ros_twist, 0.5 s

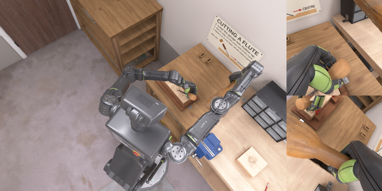R 624 -303 1104, -14 -41 -90, 23 87 -43, 0, tips 13 47 120, 20 42 122, 4 47 123, -12 47 122, -27 47 108. L 476 -99 988, -27 -41 -87, -90 43 7, 32, tips 16 -21 125, 21 -69 126, 3 -68 126, -12 -63 121, -27 -64 109. Base. Camera -173 -203 2278, 33 26 -91, 59 -81 -2

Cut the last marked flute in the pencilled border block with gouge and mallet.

right_twist: {linear: {x: 0.002, y: 0.011, z: -0.008}, angular: {x: 0.00, y: -0.03, z: -0.04}}
right_gripper: {position: 0.000}
right_thumb: {thumb_x: 0.000, thumb_y: 0.000, thumb_z: 0.000}
right_index: {index_x: 0.000, index_y: 0.000, index_z: 0.000}
right_middle: {middle_x: 0.000, middle_y: 0.000, middle_z: 0.000}
right_ring: {ring_x: 0.000, ring_y: 0.000, ring_z: 0.000}
right_little: {little_x: 0.000, little_y: 0.000, little_z: 0.000}
left_twist: {linear: {x: 0.001, y: 0.001, z: -0.003}, angular: {x: 0.00, y: 0.00, z: 0.00}}
left_gripper: {position: 0.017}
left_thumb: {thumb_x: 0.000, thumb_y: 0.000, thumb_z: 0.000}
left_index: {index_x: 0.000, index_y: 0.000, index_z: 0.000}
left_middle: {middle_x: 0.000, middle_y: 0.000, middle_z: 0.000}
left_ring: {ring_x: 0.000, ring_y: 0.000, ring_z: 0.000}
left_little: {little_x: 0.000, little_y: 0.000, little_z: 0.000}
cmd_vel: {linear: {x: 0.000, y: 0.000}, angular: {z: 0.000}}
